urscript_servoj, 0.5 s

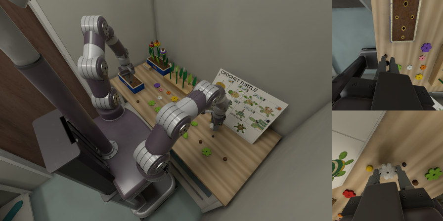R joints -2 43 35 65 0 35 42, 524 -173 50, 2 0 -100, -64 -77 -1, 49. L joints 44 8 32 108 -4 28 37, 296 428 177, 2 6 -100, 98 -21 0, 13. Torso joints 755. Base. Camera -7 -387 876, 36 49 -79, 77 -64 -4
servoj([-0.0343, 0.7506, 0.6179, 1.1397, -0.0012, 0.6141, 0.7302]) # right
rq_move(121) # right
servoj([0.7762, 0.1478, 0.5561, 1.8914, -0.0618, 0.4924, 0.6381]) # left
rq_move(220) # left
set_torso([0.755])
set_base([0.000, 0.000, 0.0000])

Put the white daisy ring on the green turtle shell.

servoj([-0.2730, 0.4878, 0.6701, 1.3573, 0.0027, 0.6153, 1.0252]) # right
rq_move(148) # right
servoj([0.7757, 0.1485, 0.5558, 1.8906, -0.0609, 0.4929, 0.6377]) # left
rq_move(255) # left
set_base([0.000, 0.000, 0.0003])
